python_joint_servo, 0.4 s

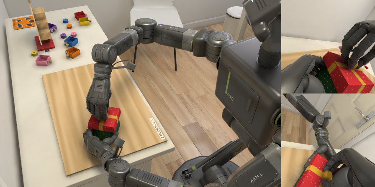R joints 87 56 -71 99 97 -65 -17, 523 -203 922, 0 1 -100, 53 85 1, 17, tips 15 31 124, 21 62 125, 4 63 126, -13 57 122, -27 60 109. L joints 62 6 -63 58 122 -39 -4, 542 -178 850, -47 -82 -34, -84 53 -10, 84, tips 13 3 124, 22 -97 125, 4 -96 125, -13 -95 122, -27 -93 107. Torso joints 216. Base. Camera 656 468 1664, -28 -67 -69, -93 37 1
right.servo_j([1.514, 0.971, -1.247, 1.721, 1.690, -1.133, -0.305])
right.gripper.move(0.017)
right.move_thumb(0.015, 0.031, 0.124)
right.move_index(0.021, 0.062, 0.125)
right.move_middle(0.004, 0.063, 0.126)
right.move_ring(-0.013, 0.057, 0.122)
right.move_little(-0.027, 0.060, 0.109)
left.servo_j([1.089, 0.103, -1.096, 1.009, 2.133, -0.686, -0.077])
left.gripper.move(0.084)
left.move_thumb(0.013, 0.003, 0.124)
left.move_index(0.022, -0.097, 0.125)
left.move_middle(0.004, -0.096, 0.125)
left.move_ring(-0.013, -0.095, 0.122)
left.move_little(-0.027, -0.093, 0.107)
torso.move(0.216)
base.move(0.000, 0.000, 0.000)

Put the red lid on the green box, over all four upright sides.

right.servo_j([1.498, 0.964, -1.257, 1.719, 1.668, -1.126, -0.307])
right.gripper.move(0.002)
right.move_thumb(0.015, 0.041, 0.122)
right.move_index(0.021, 0.057, 0.124)
right.move_middle(0.004, 0.058, 0.124)
right.move_little(-0.027, 0.059, 0.109)
left.servo_j([1.087, 0.101, -1.093, 1.007, 2.134, -0.687, -0.083])
left.gripper.move(0.070)
left.move_thumb(0.010, -0.014, 0.125)
left.move_index(0.021, -0.088, 0.126)
left.move_middle(0.005, -0.092, 0.125)
left.move_ring(-0.012, -0.092, 0.121)
